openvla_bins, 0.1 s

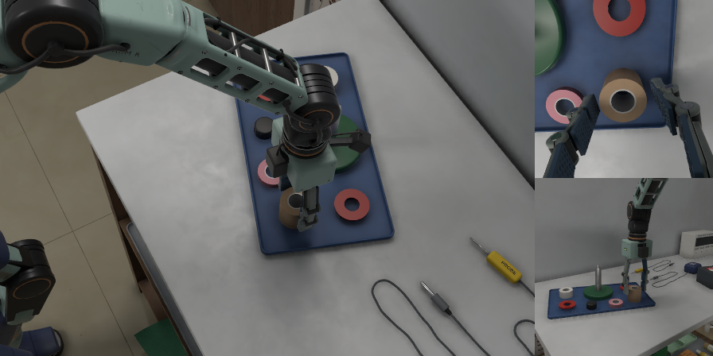R 46 36 1224, -3 49 87, 37 81 -44, 66. Camera 1143, 3 -49 -87

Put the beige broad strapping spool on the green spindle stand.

128 129 129 128 128 128 121
